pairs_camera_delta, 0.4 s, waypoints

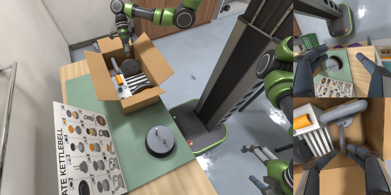R -118 -277 879, 5 61 79, -22 -76 61, 23, tips 0 -20 145, 12 20 147, -12 20 147. L 333 214 452, 2 14 99, 8 99 -15, 70, tips 0 44 145, 12 -43 147, -12 -43 147. Base. Camera 776, -5 -55 -83

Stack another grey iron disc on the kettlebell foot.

R: position x=+5 y=+31 z=+38 rotation rx=+9.3 ry=-1.8 rz=-0.5 grip=-1 thumb thumb_x=+0 thumb_y=+1 thumb_z=+0 index index_x=+0 index_y=+0 index_z=-1 middle middle_x=+0 middle_y=-1 middle_z=-1 | L: position x=+0 y=+0 z=+0 grip=+1 thumb thumb_x=+0 thumb_y=+0 thumb_z=+0 index index_x=+0 index_y=+0 index_z=+0 middle middle_x=+0 middle_y=+0 middle_z=+0 | base forward=+0 left=+0 turn_left=+0.0
